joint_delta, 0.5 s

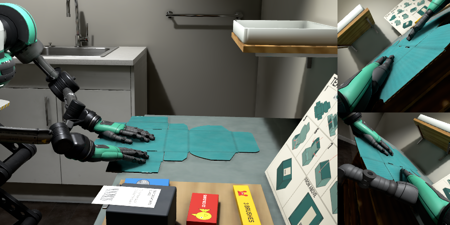R joints 30 66 -44 107 83 -25 -26, 505 -207 756, 21 20 -96, 68 67 29, 96, tips 122 1 32, 26 146 94, 4 157 98, -18 147 95, -40 121 87. L joints 40 30 -72 110 -20 -65 74, 502 -1 746, 42 -6 -91, -89 15 -43, 31, tips 56 -103 74, 27 -144 96, 4 -154 101, -18 -146 97, -40 -124 84. Torso joints 206. Base. Camera 731 -1291 1245, -7 96 -26, 100 7 1

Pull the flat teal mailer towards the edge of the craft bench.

R518512507513504460518500t500500500i501497504m502496505r501498503l500501498 L508488502493526480482483t499500501i500507508m501508509r501504505l500501500 T499 B500500500
